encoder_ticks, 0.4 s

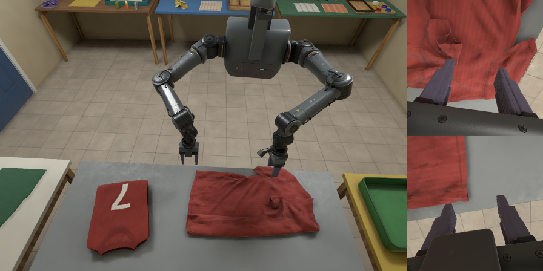R joints 72 43 -76 83 -83 -18 122, 565 -287 943, 14 1 -99, 7 -100 1, 60. L joints 98 21 -111 81 -69 2 -110, 586 132 980, 15 0 -99, -97 -17 -15, 57. Torso joints 462. Base. Camera 1213 -123 1937, -64 -9 -76, -13 99 0
2870,2541,1187,2990,1099,1848,3434,60,3161,2290,786,2971,1263,2074,800,57,462,0,0,2048

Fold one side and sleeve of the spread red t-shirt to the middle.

2870,2542,1187,2990,1098,1848,3434,60,3124,2243,750,2831,1298,2118,683,43,462,0,0,2048
